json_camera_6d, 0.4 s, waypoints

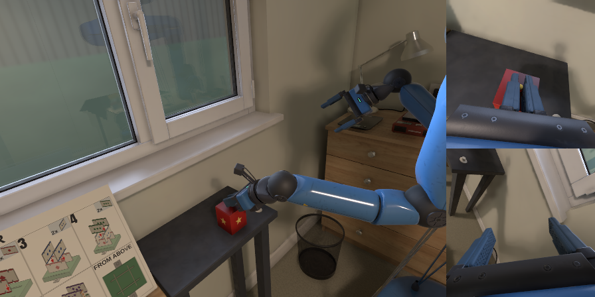R 398 -114 924, -69 46 56, -36 -89 28, 94. L 22 167 804, -58 32 75, 64 -39 66, 11. Base. Camera 593, -11 -90 -42
{"right": {"position": [0.398, -0.114, 0.924], "rotation": [-0.626, 0.004, -0.780, -0.358, -0.890, 0.283], "gripper": 0.094}, "left": {"position": [0.022, 0.167, 0.804], "rotation": [-0.505, -0.863, -0.018, 0.642, -0.389, 0.661], "gripper": 0.011}, "base": [0.000, 0.000, 0.000]}

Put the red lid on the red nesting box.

{"right": {"position": [0.398, -0.114, 0.924], "rotation": [-0.632, 0.008, -0.775, -0.365, -0.885, 0.288], "gripper": 0.094}, "left": {"position": [0.021, 0.163, 0.802], "rotation": [-0.514, -0.858, -0.012, 0.641, -0.394, 0.659], "gripper": 0.022}, "base": [0.000, 0.000, 0.000]}
